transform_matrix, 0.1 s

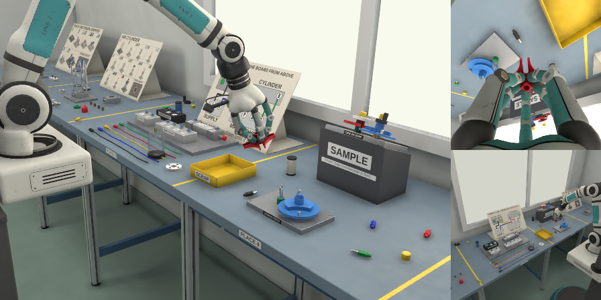R 604 -174 174, 33 -11 -94, 94 4 33, 18, tips 0 -16 146, 17 -5 146, 11 15 146, -10 14 146, -15 -5 147. Base. Camera -239 -1128 590, 57 74 -34, 79 -61 1
matrix: 0.002 0.943 0.333 0.604 0.993 0.036 -0.109 -0.174 -0.115 0.331 -0.937 0.174; gripper: 0.018; thumb: 0.000 -0.016 0.146; index: 0.017 -0.005 0.146; middle: 0.011 0.015 0.146; ring: -0.010 0.014 0.146; little: -0.015 -0.005 0.147
base: 0.000 0.000 0.000

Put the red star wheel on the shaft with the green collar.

matrix: 0.003 0.943 0.333 0.604 0.993 0.036 -0.111 -0.174 -0.117 0.331 -0.936 0.175; gripper: 0.003; thumb: 0.001 -0.003 0.139; index: 0.001 -0.002 0.137; middle: -0.001 0.000 0.135; ring: 0.002 0.002 0.137; little: -0.001 0.000 0.139
base: -0.004 -0.015 0.000
